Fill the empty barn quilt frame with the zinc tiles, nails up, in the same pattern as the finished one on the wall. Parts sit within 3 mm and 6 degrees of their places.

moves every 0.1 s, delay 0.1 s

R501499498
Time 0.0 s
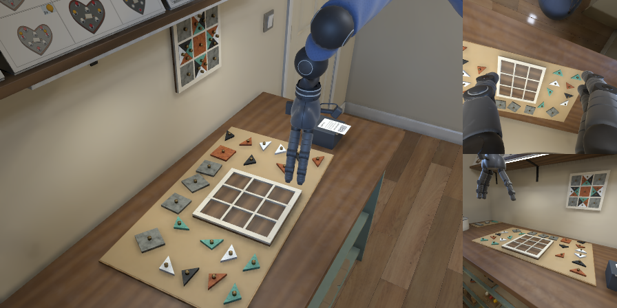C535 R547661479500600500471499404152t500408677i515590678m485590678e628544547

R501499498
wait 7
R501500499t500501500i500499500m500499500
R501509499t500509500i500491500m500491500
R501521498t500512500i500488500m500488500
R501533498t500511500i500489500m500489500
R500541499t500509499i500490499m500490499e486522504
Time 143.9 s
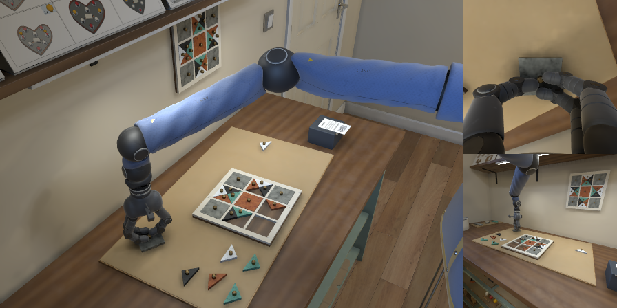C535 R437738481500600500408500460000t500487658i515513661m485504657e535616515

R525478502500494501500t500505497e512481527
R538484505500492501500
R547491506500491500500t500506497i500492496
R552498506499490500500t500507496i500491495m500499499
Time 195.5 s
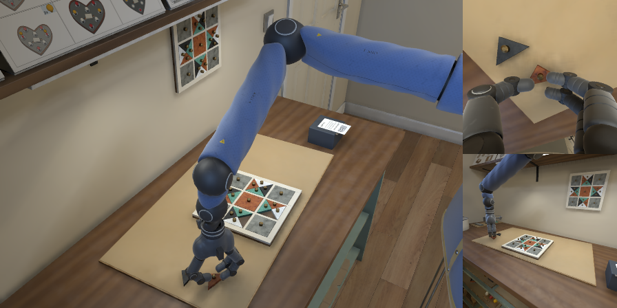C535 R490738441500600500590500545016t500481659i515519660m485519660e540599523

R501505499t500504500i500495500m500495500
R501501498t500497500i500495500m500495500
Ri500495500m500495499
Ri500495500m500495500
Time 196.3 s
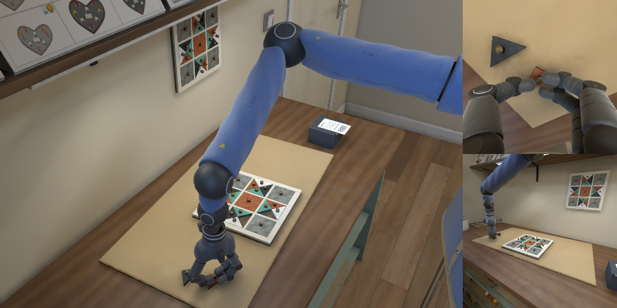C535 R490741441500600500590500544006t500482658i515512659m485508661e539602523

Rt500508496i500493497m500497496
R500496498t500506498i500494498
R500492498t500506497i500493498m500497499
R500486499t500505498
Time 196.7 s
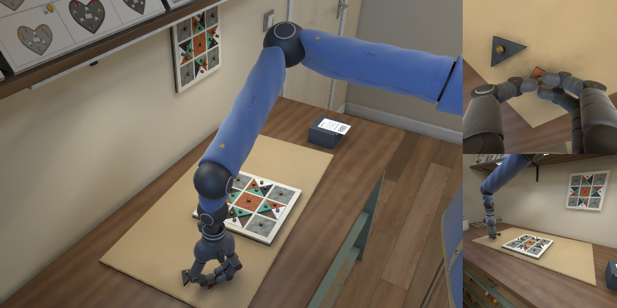C535 R490740441500600500590500544002t500485657i515512660m485506657e539602523

R501482501t500503499i500494498m500501502
R505479510500498499500t500502499i500495498m500502502
R510480521500496498500
R514486533499495498500t500503498e518487529
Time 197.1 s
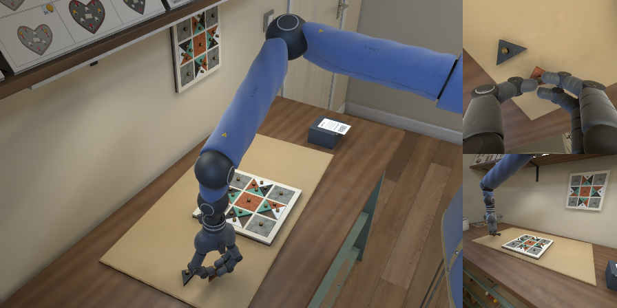C535 R491733444500600500589500546002t500484658i515512660m485506658e541597525

R517493540499494498500
R520497545499494498500t500504498i500494498m500499500
R520497545499494498500
R520499546499494497500
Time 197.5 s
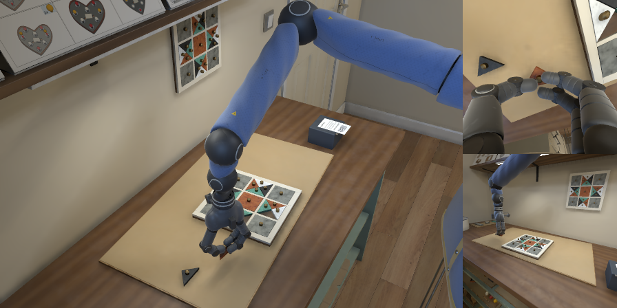C535 R498730462502600498584499554002t500484658i515511660m485506659e550593539

R520499545499494497500e527496533
R519499545499494498500e529495533
R519498545499494498500t500505498i500494497e529496531
R518498542499494498500t500504498e527498527
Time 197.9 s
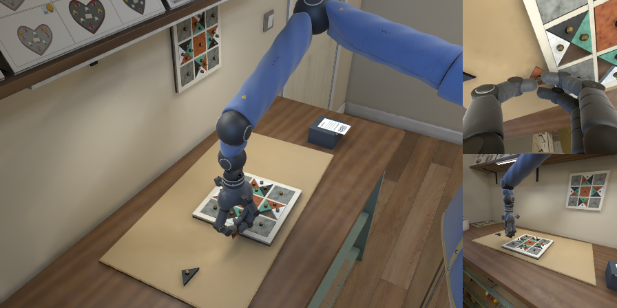C535 R506730482505600497579498561002t500484659i515511661m485506659e562590554

R516499537499494498500t500505498e524498523
R512502526499495498500t500504498
R507504516499496498500i500495497
R503507507
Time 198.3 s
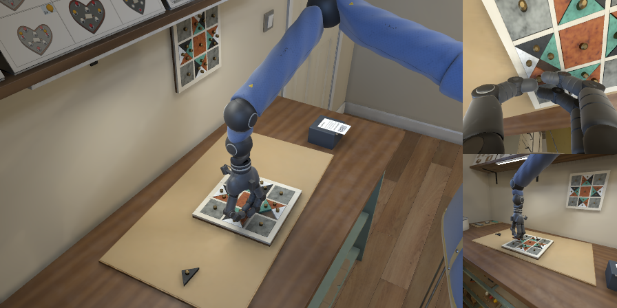C535 R512731496508600495574497567001t500485659i515511661m485506659e573589564

R501508501
R501506498501499500500
R501503498
hold
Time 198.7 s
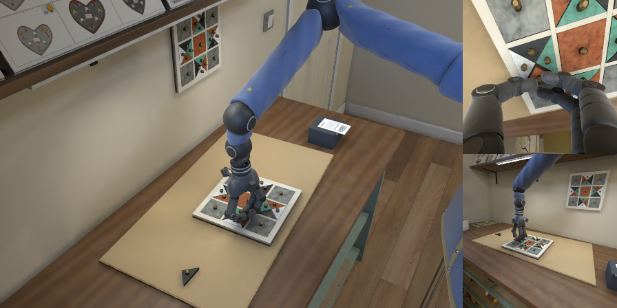C535 R512734497509599495572497569001t500485659i515511661m485506659e573591565

hold
hold
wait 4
R501501499
R501502499501500500500
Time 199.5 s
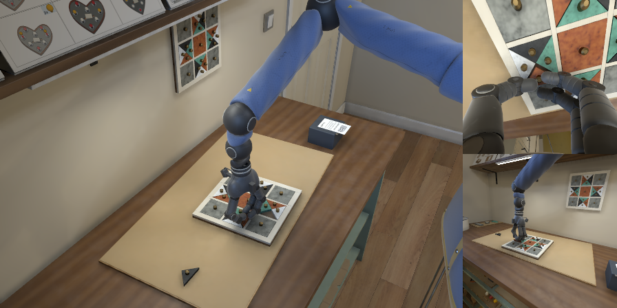C535 R512735497509599495572497569001t500485659i515511661m485506659e573592565

R501503499
R500502498
R499501499
R497500501
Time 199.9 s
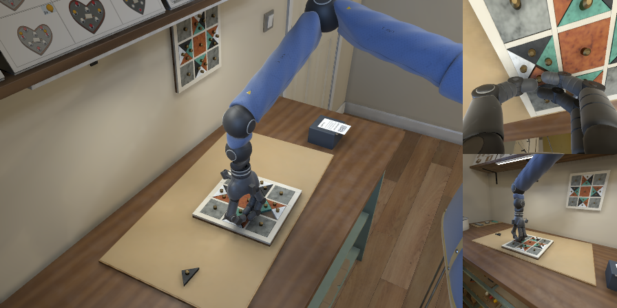C535 R512736497509599496572496569001t500485659i515512661m485506659e572592564

R499501501501500501500
R501501500502500502500
R501501498502500503500
R500500497502500503500
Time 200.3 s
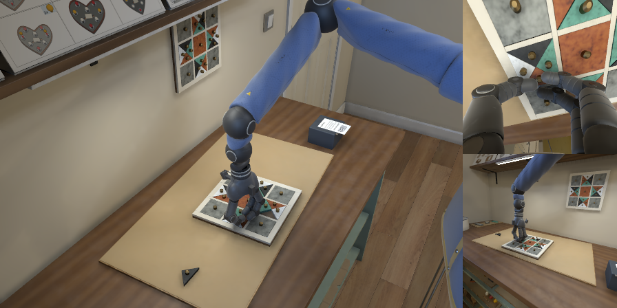C535 R512737498508600498572496569001t500485659i515512661m485506659e572593564

R502501497502500505500
R503502498503500506500
R503502499502500504500
Ri500494497
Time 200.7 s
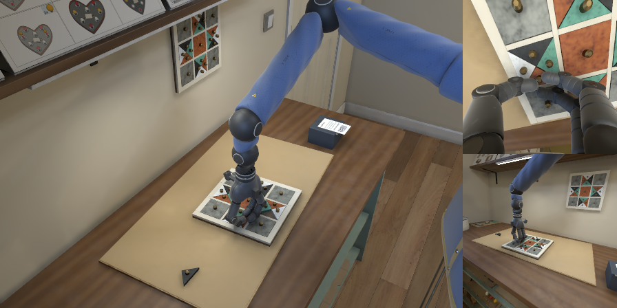C535 R512738497501600501573499569001t500485659i515512661m485506659e573593565

Rt500504498i500493497
Rt500505497m500499499
Rt500506497i500492496m500498499
Ri500491496
Rt500505497i500493497
R501500499t500502499i500497499m500501500
R501499499t500499500i500501500m500502501
R501496499t500498500i500502500m500504501
R501493499t500496500i500504500m500505500
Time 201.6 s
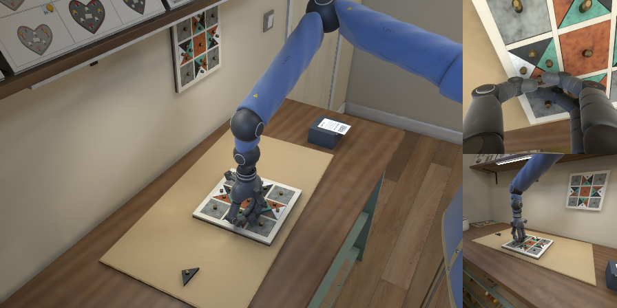C535 R512738498500600501573499569001t500485659i515512661m485505658e573593565

R501489499t500495500i500505500m500505500e501493499
R500487497t500494500i500507500m500512501
R493488488t500496500m500511502
R485490478500501500500t500498500
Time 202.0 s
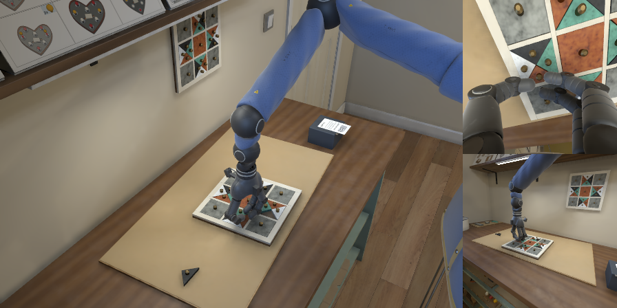C535 R512735497500600501573499569012t500480659i515517661m485511658e573590565

R476494467500502500500m500504501
R469497460500503500500m500502500
R466499457500503500500e465505463
R466499455m500501500
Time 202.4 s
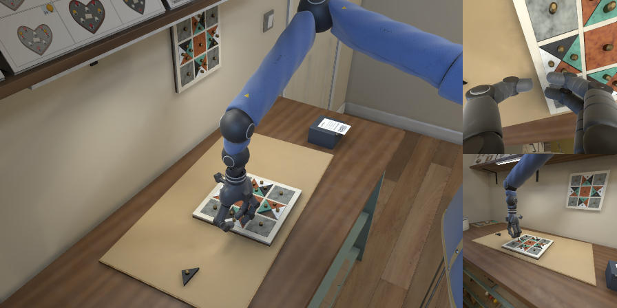C535 R502732485500600501574499567020t500478659i515520661m485520660e563591555

R466498455500502501500
R467498455500503501500
R466498455500503501500
R466499456500502501500e473507457
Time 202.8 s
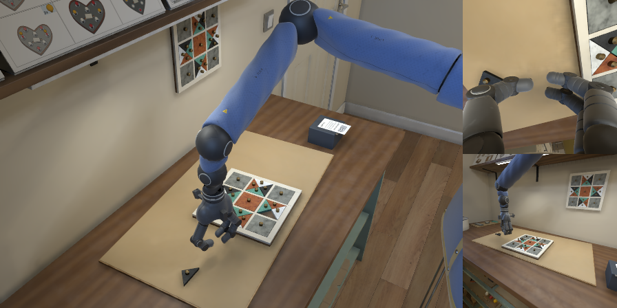C535 R488732466501600500577499564020t500477659i515520661m485520660e549593538

R468499458500502501500
R473499463500502501500
R481502473500502501500
R489506484500502501500
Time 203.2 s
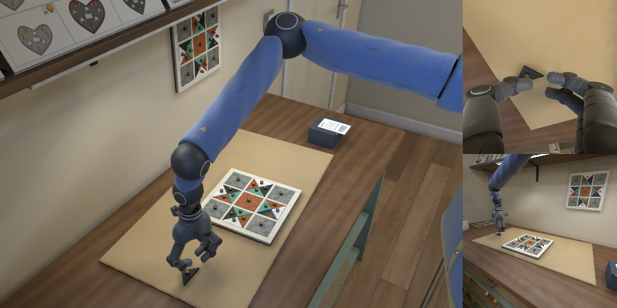C535 R474732449501600500579499561020t500478659i515520661m485520660e539595520

R495508492
R499507498
R501504499
R501502499
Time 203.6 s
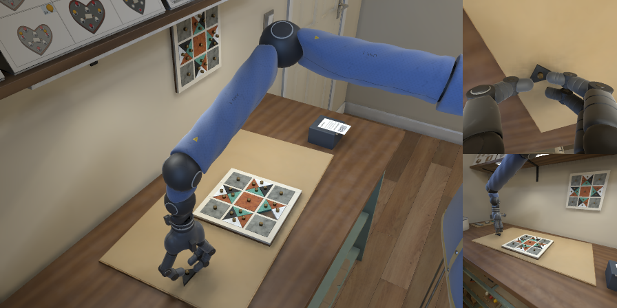C535 R471736445500600500580499560020t500478659i515520661m485520660e537599516

hold
hold
hold
R502506498t500505500i500494499m500495500
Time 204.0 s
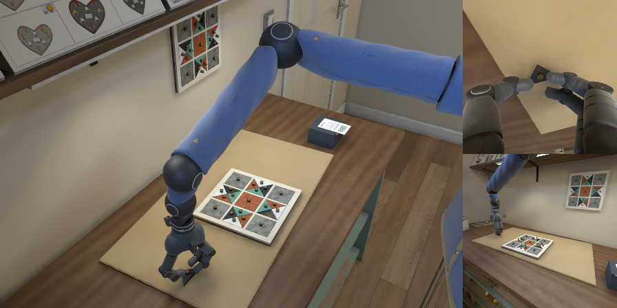C535 R471736445500600500580500560020t500478659i515520661m485520660e536599516

R502512498500499500500
R502512499t500505500
R500506499t500504500i500495500m500495500
Ri500496500m500495500
